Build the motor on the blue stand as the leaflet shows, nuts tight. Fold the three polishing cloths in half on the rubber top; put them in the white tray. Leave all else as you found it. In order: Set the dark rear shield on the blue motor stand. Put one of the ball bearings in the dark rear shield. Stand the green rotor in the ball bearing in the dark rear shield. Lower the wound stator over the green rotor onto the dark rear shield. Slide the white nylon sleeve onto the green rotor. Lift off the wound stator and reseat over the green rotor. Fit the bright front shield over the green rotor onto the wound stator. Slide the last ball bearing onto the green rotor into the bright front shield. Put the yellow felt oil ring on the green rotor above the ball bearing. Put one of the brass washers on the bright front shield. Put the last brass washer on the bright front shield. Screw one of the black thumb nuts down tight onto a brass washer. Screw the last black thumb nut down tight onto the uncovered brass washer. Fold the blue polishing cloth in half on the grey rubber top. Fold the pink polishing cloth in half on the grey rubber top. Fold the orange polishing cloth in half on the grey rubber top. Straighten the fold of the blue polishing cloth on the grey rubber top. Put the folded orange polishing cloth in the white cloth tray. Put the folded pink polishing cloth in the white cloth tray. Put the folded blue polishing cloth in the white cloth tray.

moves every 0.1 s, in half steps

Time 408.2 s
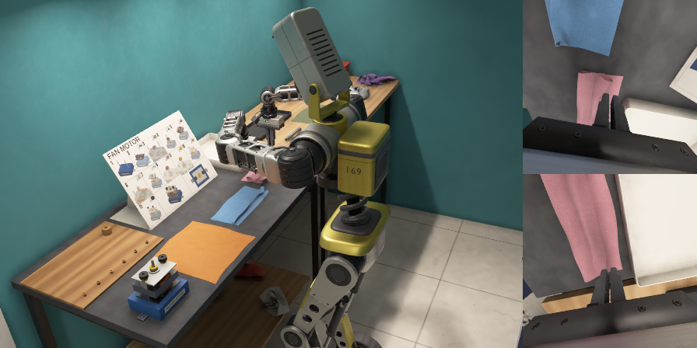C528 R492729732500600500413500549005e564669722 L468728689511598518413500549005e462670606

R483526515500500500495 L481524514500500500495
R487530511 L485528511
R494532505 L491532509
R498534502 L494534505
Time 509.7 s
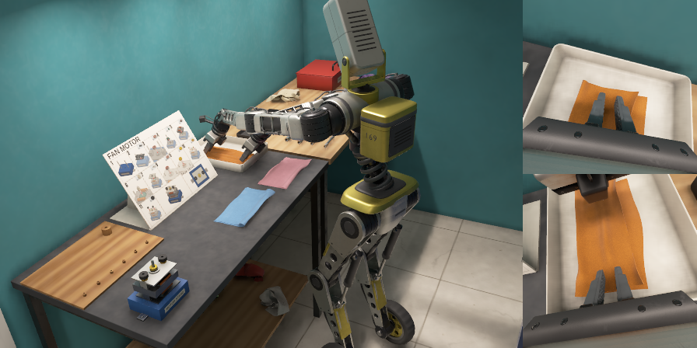C528 R462740728449582527546500589019e558688737 L421740753449582527546500589018e482678677

R505504510 L513504515e536504527
R505504510 L509504511e532502523
R505504508 L509504507
R503504506 L506504504
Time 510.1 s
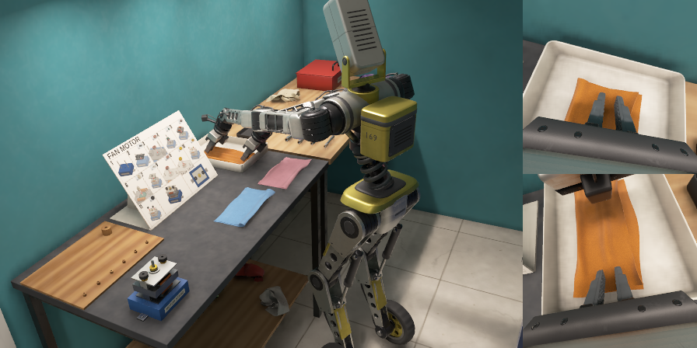C528 R463740730449582527546500589019e559688738 L423740755449582527546500589018e487678680

hold
hold
hold
R504498502 L500498500
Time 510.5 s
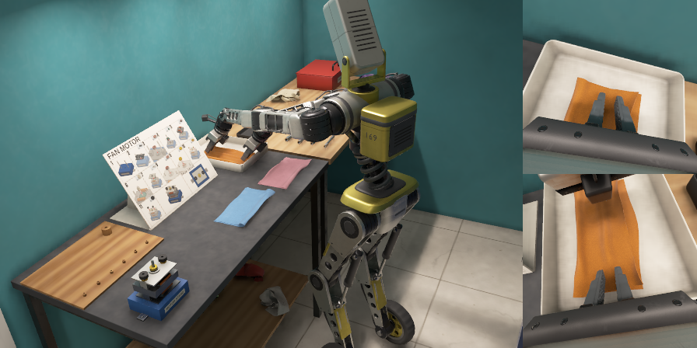C528 R463740730449582527546500589019e559688738 L423740755449582527546500589018e487678680

R508492503500500498500 L500490496
R510482503 L499480490502500498500
R512470499502498498500 L497470486
R514458497502496498500 L501460482502496498500
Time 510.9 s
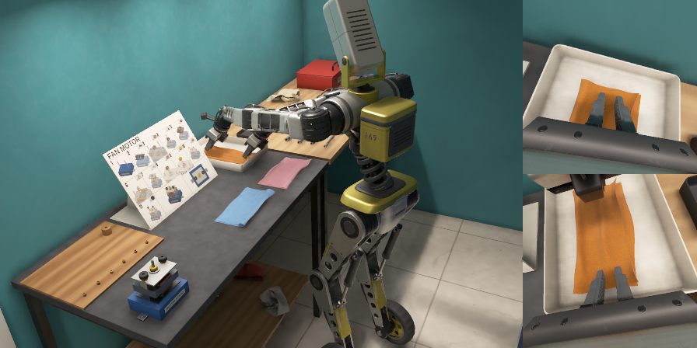C528 R465737730450582527546499589019e560686741 L423737753450582527546499589018e478673674

R519452493500492498503 L510452479500492498503
R533458493500486498500 L519456465500484498500
R547468490500478498500 L530468452498478498500
R557480491500472498500 L541482443498472496500
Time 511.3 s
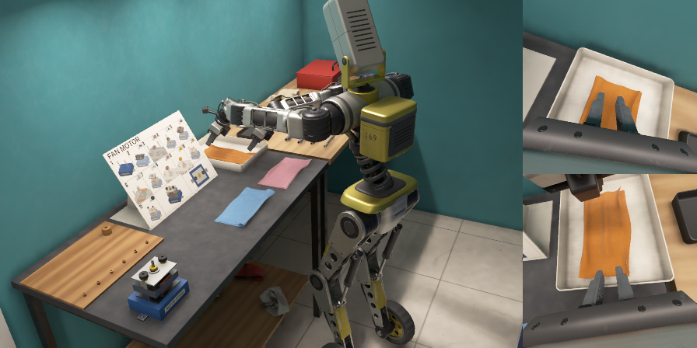C528 R472728728448583522536498593022e566682748 L427728746448582522536498593021e469665665

R561488491500468496503 L547490438498468496503
R561494489498466496500 L549494436500466496500
R559494489498466496500 L552494434500466496503
R559494491500466494500 L554494434498466494500
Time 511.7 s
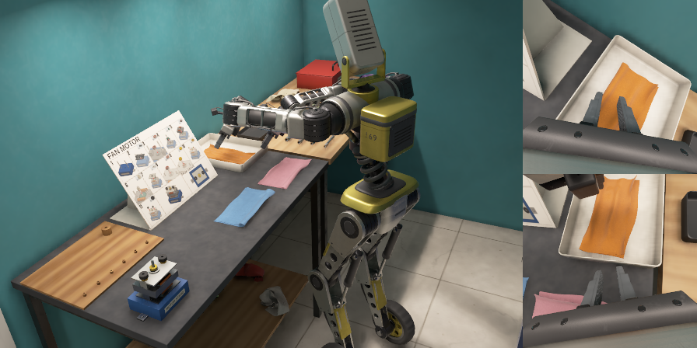C528 R486726726446584509512497599025e578681757 L437725732446584509512497599027e464661657

R557492491500466496505 L555494436498466494500
R555494490500466496500 L557494436500466496500
R553494492500468496500e525494510 L558494434500466496500e492490479
R551496492500468494500e543492518 L560496435500466494500e493490483
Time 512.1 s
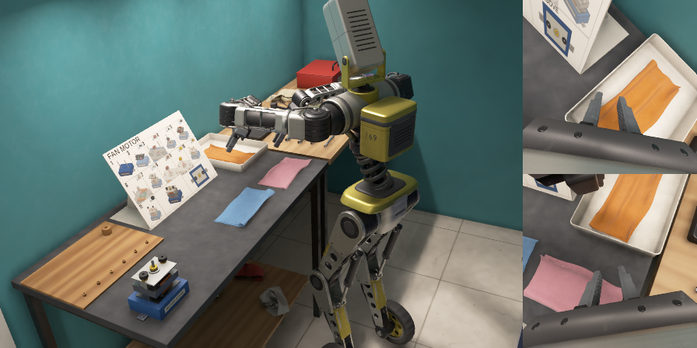C528 R498724724448586496487496599030e588680763 L449724717448585497487496599027e461659651

R551498492500466496500 L563498435498466494503
R547500492500466496500 L565502435500466494500
R545504490500466496500 L565506437500466494500
R543506489502466496500 L567508437500464494500
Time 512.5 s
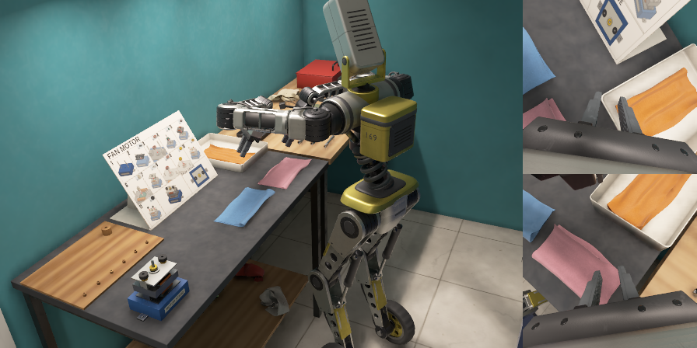C528 R508724722453587484462497592030e597678765 L463724703453587485463496593030e460660647

R541510489502466496500e516498501 L571510438500464496500e498498496
R539512489502466496500e524494506 L571514440500466496500e498490502
R539512489502466496500 L571514442500466494500e502488502
R535512487502466496500 L575514442500464494500e502490504
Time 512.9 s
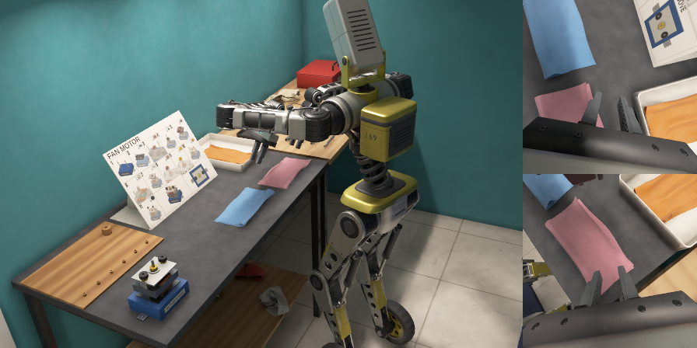C528 R517726720461589475440496580030e603677767 L478726690461589476440495580030e459659646

R533514487502466496500 L575514442500464496500e502500506
R531512486502468496500 L572514448502468496500e502510506
R529512486502472496500 L568514453502470496500
R523512486502474498500 L562512459500472496500
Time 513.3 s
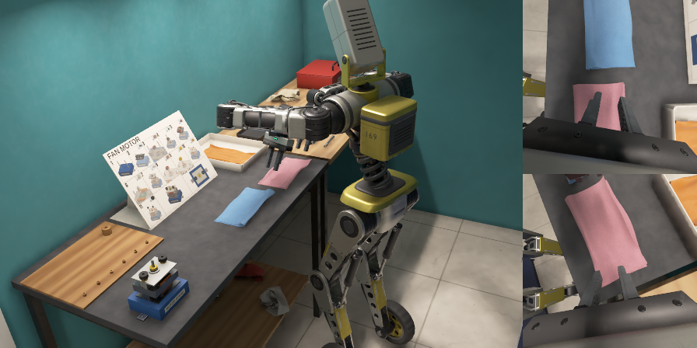C528 R524729717470590468422496563030e605677767 L493729678469590469423495563030e460660647

R519512488502478498500 L553510466500476496500
R515516489502482498500 L542516473502482498500
R511520491502486498500 L532522481502486498500
R506522497500490500500 L521524486500490498500
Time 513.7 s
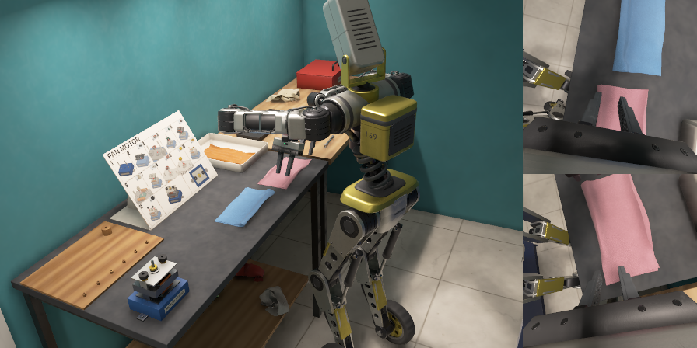C528 R527732714476591466414496551030e605678766 L503732672476591466414496551030e460664649

R504522500500492500500 L513522493500492500500
R502516500 L508516497
R500510500500498500500 L504510496500498500500
R500506500 L502504498
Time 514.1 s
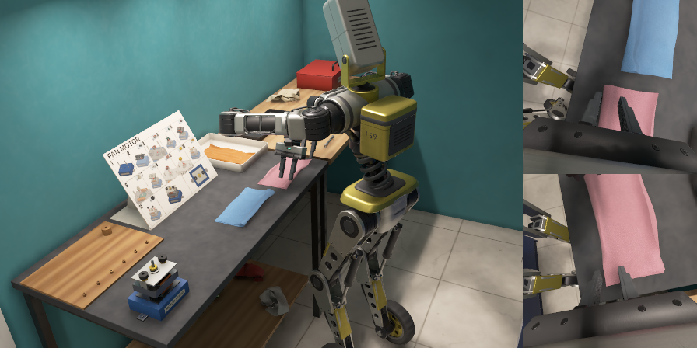C528 R528736714477591465412496547030e605680766 L505736671477591465412496548030e461667650

hold
hold
hold
R502508500 L500510500
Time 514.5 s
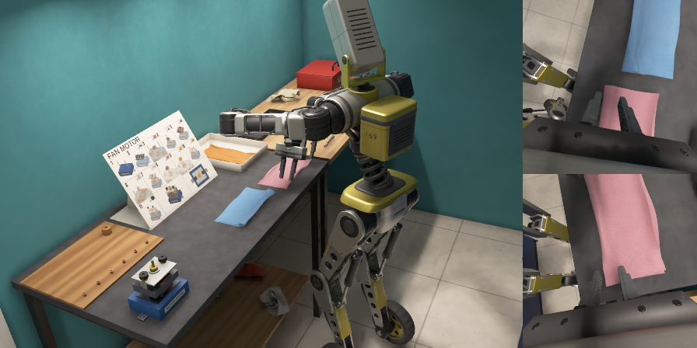C528 R528736714477591465412496547030e605680766 L505736671477591465412496548030e461667650

R502516498 L502518498
R502520498 L502520498
R500520498 L500520500
R500518500 L500518500
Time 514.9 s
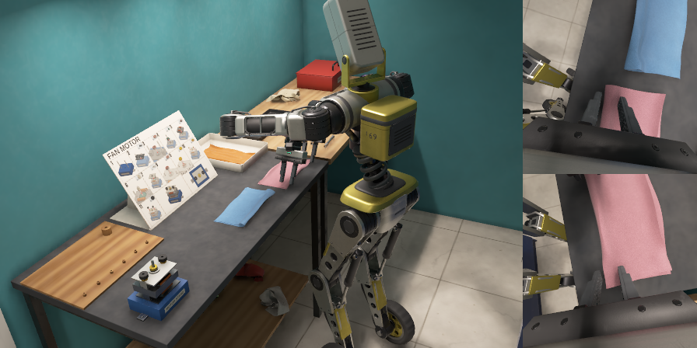C528 R528740714477591465412496547030e605682765 L505740671477591465412496548030e461670650

R500514502 L500514500
R500510502 L500510500
R500508500 L500508500500500500503
L498506502
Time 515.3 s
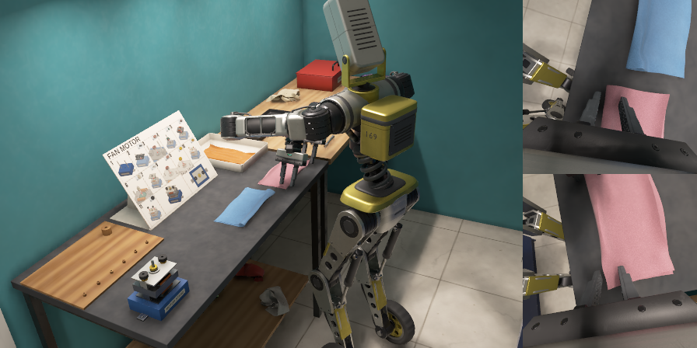C528 R528742714477591465412496547029e605683765 L505742670477591465412496548033e462671650

R500506500500500498504 L496506504500500498503
R498508500 L494506503
R496506502500500500504 L494506503500500500504
R494506503 L492506503
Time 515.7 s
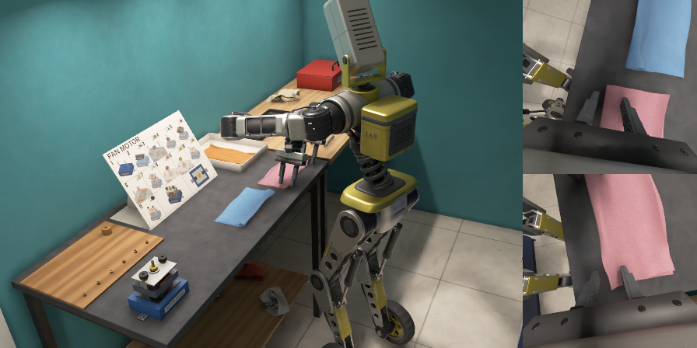C528 R528742714477591465412496547037e605683765 L505742671477591465412496548039e462671650

L492506503500500500504
L492506503
L492506503500500500504
L492506505
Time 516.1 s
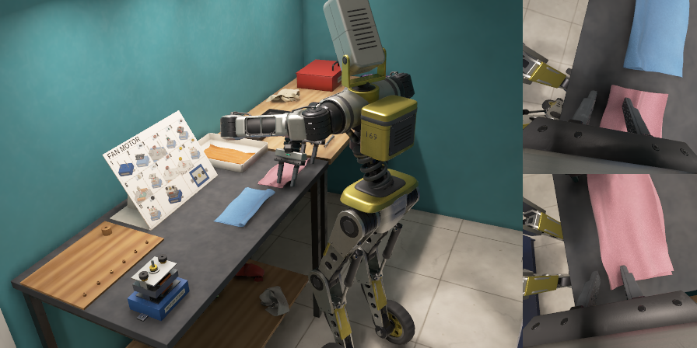C528 R528742714477591465412496547037e605683765 L504742671477591464412497548047e461671650

R498506502 L492506503
hold
hold
hold
R498502502 L494502502
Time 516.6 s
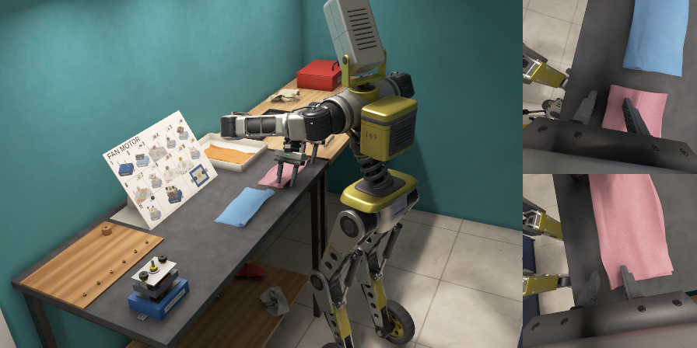C528 R528742714477591465412496547037e605683765 L504742671477591464412497548047e461671650

R498500502500500498491 L496498502500500500489
hold
R502500498500500498491 L502500498500500500484
L504500498
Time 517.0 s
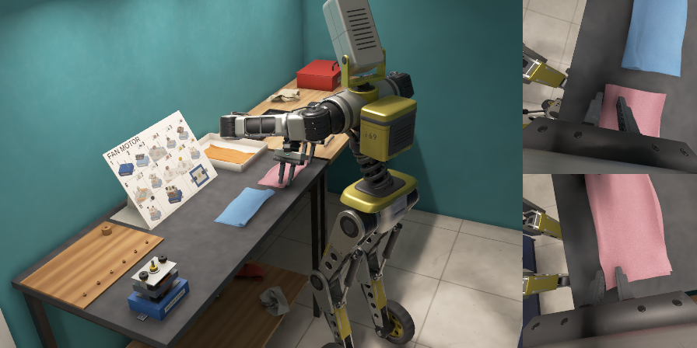C528 R528742714477591465412496547020e604683765 L504742671477591464412497548025e461670650

R502500498500500500490 L504500498500500500490
R502500498500500500490 L504500498
L504500496
hold
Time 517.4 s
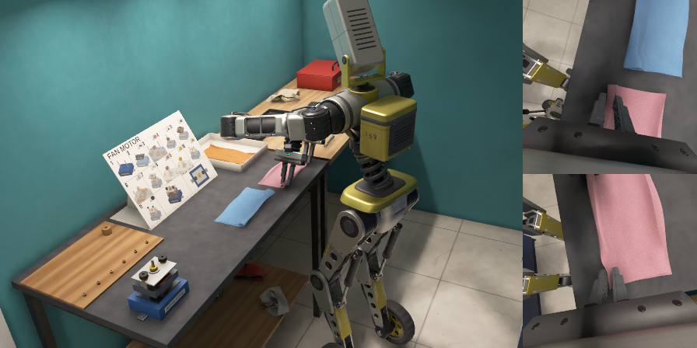C528 R528742714477591465412496547010e605682765 L505742671477591464412496548015e461671650

hold
R502502500500500500495 L500500500500500500492
R502502500500500500495 L502500500500500500492
L502500500500500500495
